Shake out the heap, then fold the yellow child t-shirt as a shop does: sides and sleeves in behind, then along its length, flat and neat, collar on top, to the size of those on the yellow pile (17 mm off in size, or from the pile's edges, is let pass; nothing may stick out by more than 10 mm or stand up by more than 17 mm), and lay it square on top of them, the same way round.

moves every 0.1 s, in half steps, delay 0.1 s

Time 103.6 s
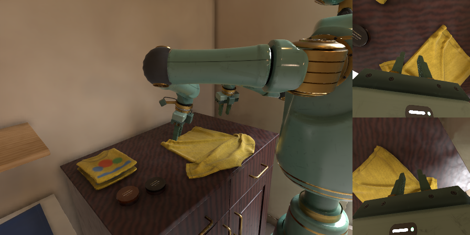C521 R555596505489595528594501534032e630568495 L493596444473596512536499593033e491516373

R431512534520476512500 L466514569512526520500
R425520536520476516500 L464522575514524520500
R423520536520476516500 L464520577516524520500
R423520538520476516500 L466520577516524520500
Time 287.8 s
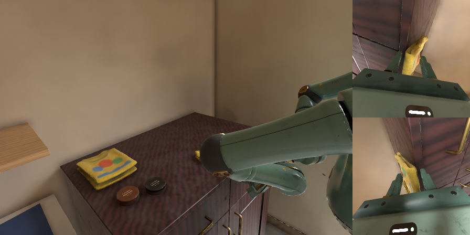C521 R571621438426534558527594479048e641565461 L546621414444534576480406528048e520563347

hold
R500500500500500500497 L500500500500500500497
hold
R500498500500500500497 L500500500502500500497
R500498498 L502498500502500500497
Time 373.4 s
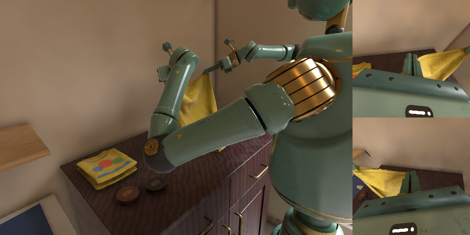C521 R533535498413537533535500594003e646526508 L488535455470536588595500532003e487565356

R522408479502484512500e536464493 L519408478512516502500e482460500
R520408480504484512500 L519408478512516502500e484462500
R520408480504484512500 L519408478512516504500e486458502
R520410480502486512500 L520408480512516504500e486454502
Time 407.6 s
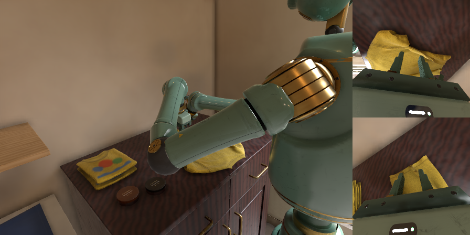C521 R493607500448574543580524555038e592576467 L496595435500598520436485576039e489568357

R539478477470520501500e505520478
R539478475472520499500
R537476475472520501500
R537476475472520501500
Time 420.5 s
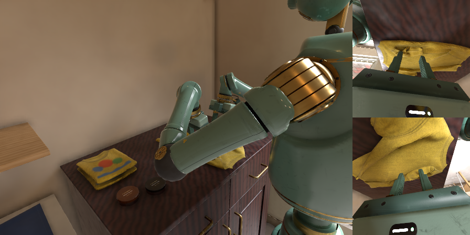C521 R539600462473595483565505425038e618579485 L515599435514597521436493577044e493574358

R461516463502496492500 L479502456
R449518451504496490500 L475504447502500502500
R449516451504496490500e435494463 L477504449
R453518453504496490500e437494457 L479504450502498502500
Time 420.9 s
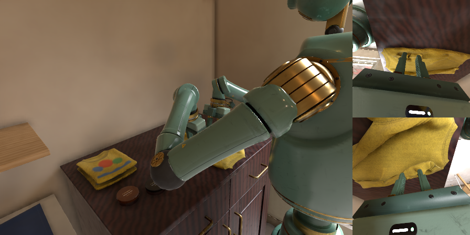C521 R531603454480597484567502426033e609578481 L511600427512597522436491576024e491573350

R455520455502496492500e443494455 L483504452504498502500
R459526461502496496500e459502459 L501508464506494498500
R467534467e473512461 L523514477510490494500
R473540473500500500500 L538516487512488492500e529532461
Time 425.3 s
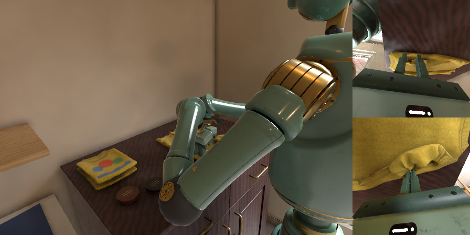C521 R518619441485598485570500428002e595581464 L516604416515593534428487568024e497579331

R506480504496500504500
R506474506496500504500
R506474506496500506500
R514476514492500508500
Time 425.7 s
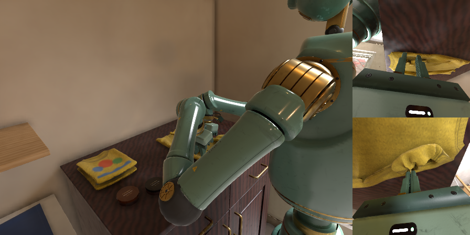C521 R519615442482597483570500428002e597581466 L516604416515593534428487568024e497579331

R523476521488500510500
R529474525488500512500
R529478525488500512500
R529486525488500510500e544516515
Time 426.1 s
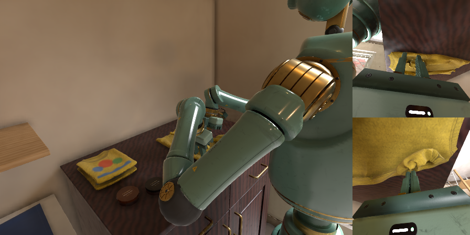C521 R523609447474594476569500428002e603583471 L516604416515593534428487568024e497579331

R527496525490500508500
R529502525490500510500
R527502523490500510500
R518502516
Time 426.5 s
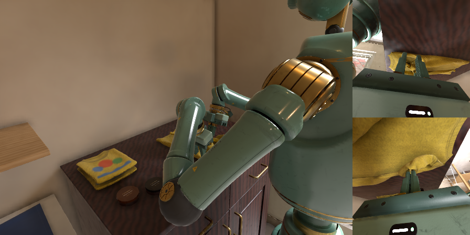C521 R529609452468589469569500428002e613586474 L516604416515593534428487568024e498579331

hold
R500500500500500500500
hold
hold
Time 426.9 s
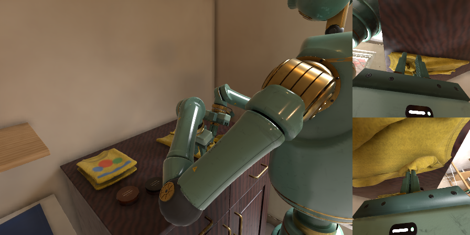C521 R530609453466588467569500428002e616587475 L516604416515593534428487568024e498579331

hold
hold
L502502502
L508512520498502498500
L515524540494502494500
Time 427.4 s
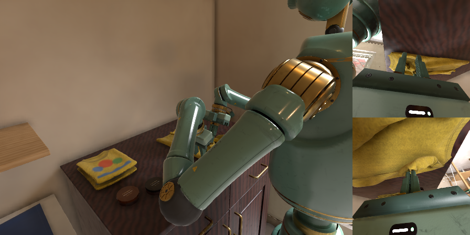C521 R530609453466588467569500428002e616587475 L516604416515593534428487568024e498579331

L517530552494502494500
L517532554494502494500
L517530552494504494500
L517530548494504494500e521520556
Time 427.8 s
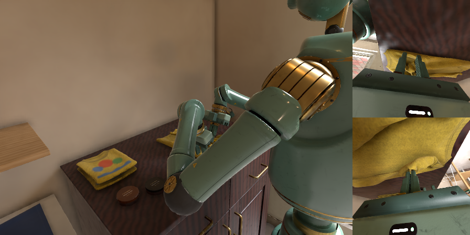C521 R530609453466588467569500428002e616587475 L519610426519594529429493570024e499583342

L519528542
L521524534
L521522528
L519522526
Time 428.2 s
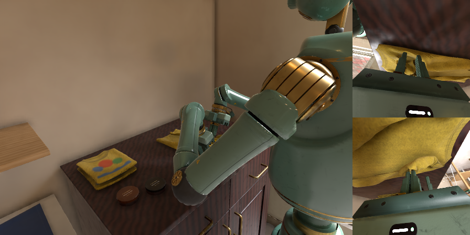C521 R530609453466588467569500428002e616587475 L523616435523594526430497571024e504587352

L512520518
L506518506
L502518500
L502516500
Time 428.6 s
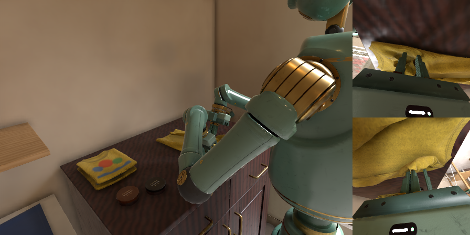C521 R530609453466588467569500428002e616587475 L525620439522594526430497571024e507589355

L502510500
hold
hold
hold
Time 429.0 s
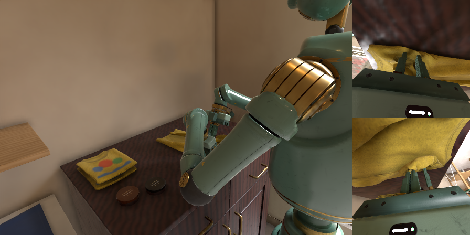C521 R530609453466588467569500428002e616587475 L525623439522594526430497571024e508590354

R506504504498500502500
R512508510496500504500
R516508514494500506500
R516508514494500506500
R514508514494500506500
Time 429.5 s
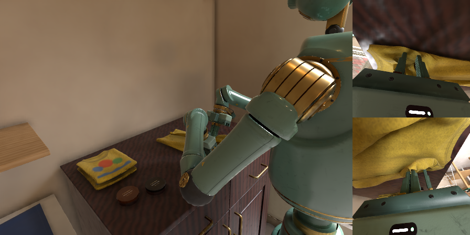C521 R532610455464587466569500428002e620589475 L525623439522594526430497571024e508590354

R514510514494500506500
R512512512494500506500
R512514510496500504500
R512514510496500504500
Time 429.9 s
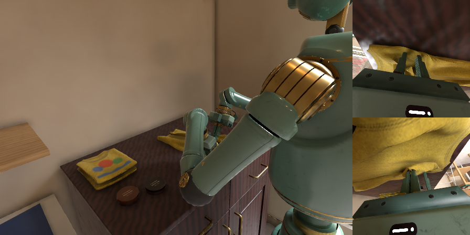C521 R535612458461584462569500428002e625591474 L525623439522594526430497571024e508590354

R512514510496500504500
R512514510496500504500e518514488
R510512510496500504500
R508508506
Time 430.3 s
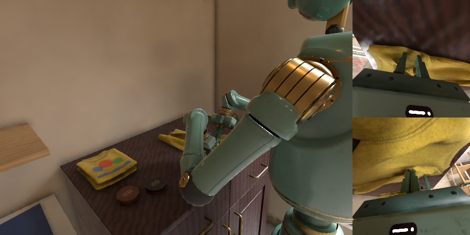C521 R537615460458581459569500428002e629593473 L525623439522594526430497571024e508590354

hold
hold
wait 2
R494502502
R488506506
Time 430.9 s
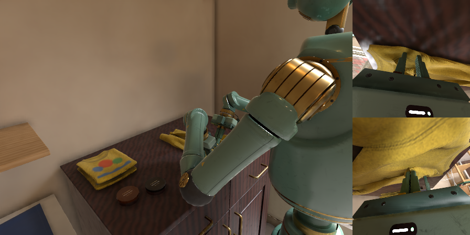C521 R538616461457580458570500428002e631594472 L525623439522594526430497571024e508590354

R486508508
R486508508
R488506508500500502500
R490506508502498502500
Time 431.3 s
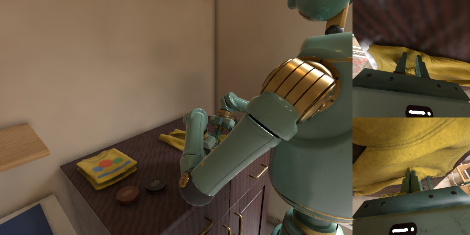C521 R536618462457580458570499428002e628593472 L525623439522594526430497571024e508590354

R492506508502496504500
R492506506502496502500
R496504502502498502500
hold
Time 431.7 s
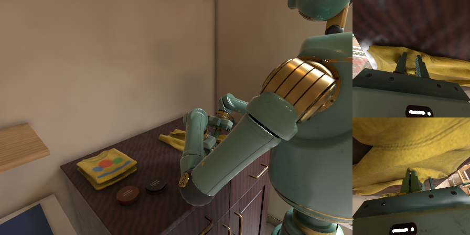C521 R534620464457579457571501430002e626593472 L525623439522594526430497571024e508590354

R502500500
hold
R500500500500500500537
R500502500
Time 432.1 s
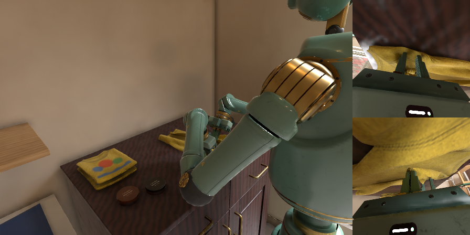C521 R534620464456580458571502430002e626593472 L525623439522594526430497571024e508590354

R500504500
hold
hold
R502500502
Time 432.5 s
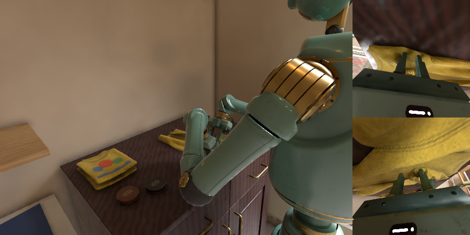C521 R534621464457580458571502430039e626594471 L525623439522594526430497571024e508590354

R504500506
R506500508
R508496508
R510488508
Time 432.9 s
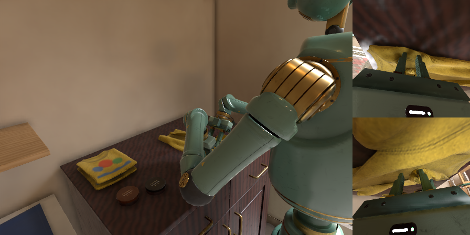C521 R534621466456580458571502430039e627593472 L525623439522594526430497571024e508590354

R512478508
R514474510
R514472508500502498500
R510472502502510490500
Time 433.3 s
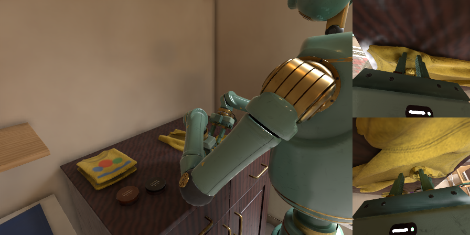C521 R537616467456580458571502430039e629592474 L525623439522594526430497571024e508590354

R504470492506518480500
R502470488507522476500
R502470488507522474500e472474521
R504468486505522474500 L500500500
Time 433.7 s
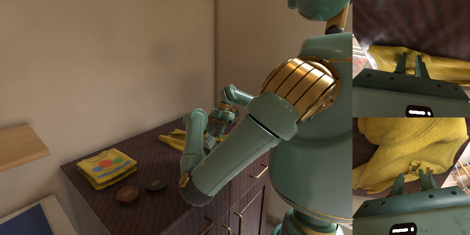C521 R538610466463587467561496421039e627588479 L525623439522594526430497571024e508590354

R502468486505522476500
R502468486505524476500
R504472488505522476500
R502482494504514484500
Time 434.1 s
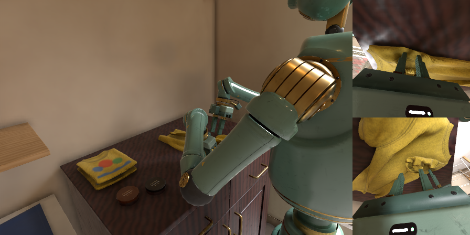C521 R538604463474594476546490412039e621581484 L525623439522594526430497571024e508590354

R502492498
hold
hold
R488506480500490506485 L500500500504500496500
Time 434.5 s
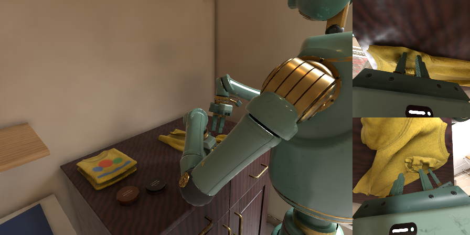C521 R539602463478595478542489410039e618577486 L525623439522594526430497571024e508590354

R475512463500482512500 L500500500510500490500
R471514453498478514500e483532462 L500500498512500488500
R471512455498478514500 L500498498512500490500
R473512455498478514500 L500498498512500490500
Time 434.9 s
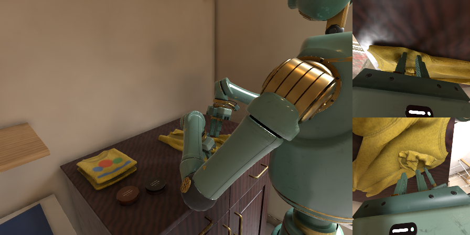C521 R534605455474593474553492416024e615581482 L525623439528590532430497571024e509591352

R473514457498480514500 L500498500510500490500e514512482
R477518467500486510500 L500500500506500492500
R483522478
R488524486
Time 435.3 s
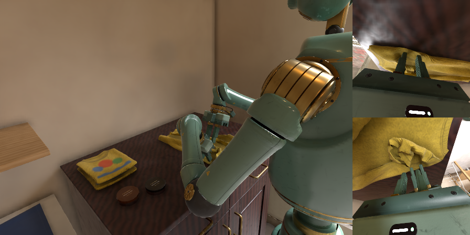C521 R529608448470591470564496423024e612585475 L525622439534587537430497571024e511593348

R488526488
R492526492
R498526496
R502526500
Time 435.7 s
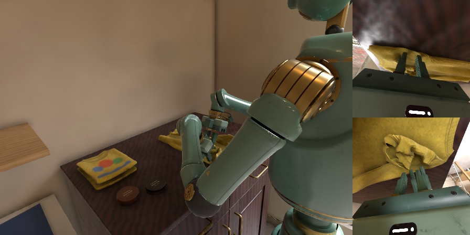C521 R527614446470591470564496423024e611588471 L525622439534587537430497571024e511593348

R502526500e508514484
R500526500
R500524498
R502516500
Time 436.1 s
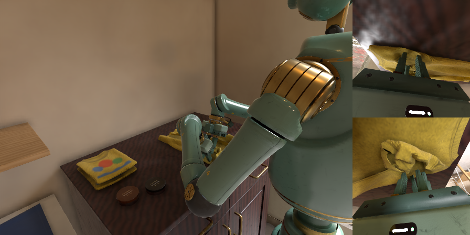C521 R527619446470591470564496423024e613590468 L525622439534587537430497571024e511593348

hold
hold
hold
R508498504498500502500
R514498510
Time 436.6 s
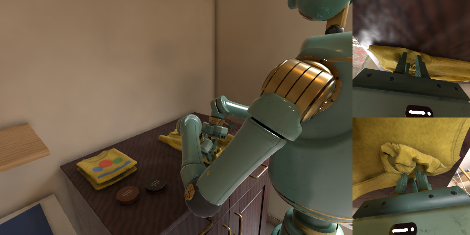C521 R527621446470591471564496423024e613591468 L525622439534587537430497571024e511593348

R518500514498500502500
R518500512496500502500
R518500512
R518500512498500502500
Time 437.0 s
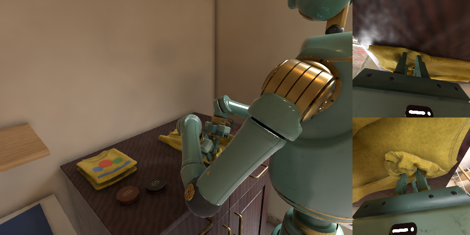C521 R530621448468589469564496423024e617592469 L525622439534587537430497571024e511593348

R518500512498500502500
R518500512496500504500
R520500514
R522500515498500502500
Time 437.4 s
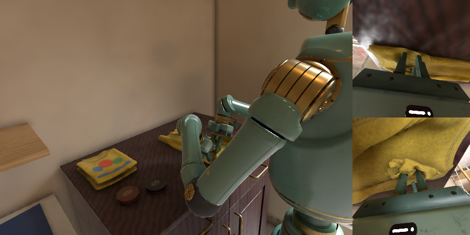C521 R534621450466588467564496423024e622592471 L525622439534587537430497571024e511593348

R522500515498500502500
R522500515496500502500
R522500515496500504500
R522500515e528506499
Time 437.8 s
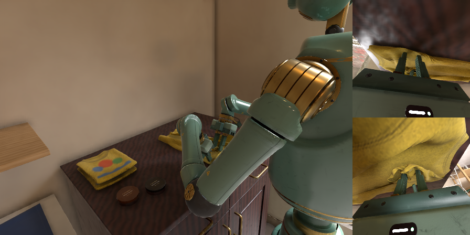C521 R538621454465587465564495423024e628593473 L525622439534587537430497571024e511593348

R524500515498500502500
R522498515498500502500
R522500515498500502500
R522498515498500502500
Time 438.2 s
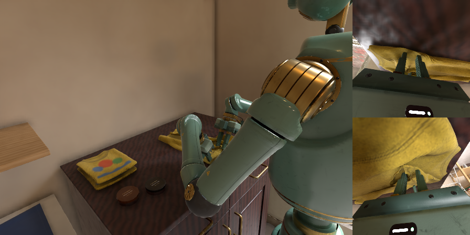C521 R543621457463586464564495423024e634593474 L525622439534587537430497571024e511593348

R518488512
R512478508500500498500
R510472508504500496500
R508466508506500494500
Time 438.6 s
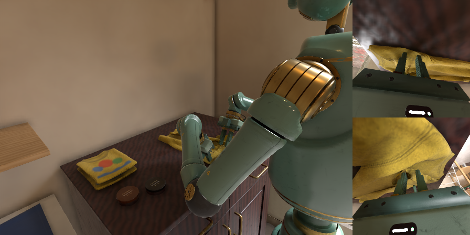C521 R547619460462585463564495423024e637592476 L525622439534587537430497571024e511593348

R494456510510504486500
R480442514515508478500
R470434517519510474500e417434548
R472438519519510474500
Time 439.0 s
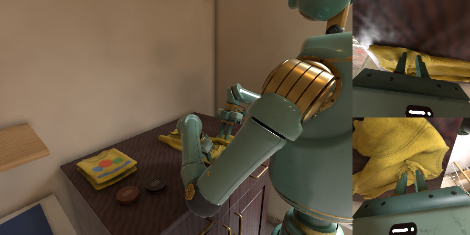C521 R546610462470591471561495421024e631585484 L525622439534587537430497571024e511593348

R484460510512506484500
hold
R502498500
R500498500500500500500
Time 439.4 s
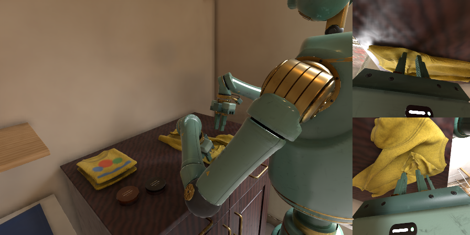C521 R542601464480596481556495417024e620575489 L525622439534587537430497571024e511593348

hold
hold
R523496521506490500531 L498488496500500500540
R543490545512482502500 L496476494500500500540
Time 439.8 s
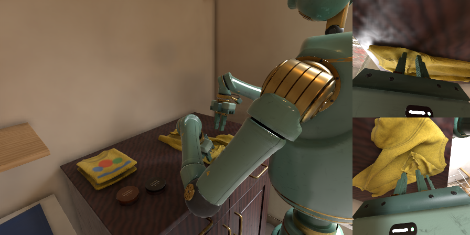C521 R542601465480596481556495417024e619574489 L525622439534587537430497571024e511593348

R553488559516480502500e551488523 L496470494500500500525
R553490557516480502500e548492517 L494468496500500502500
R545494543510486500500 L480460498494502510500
R537500531 L466450503488506520500
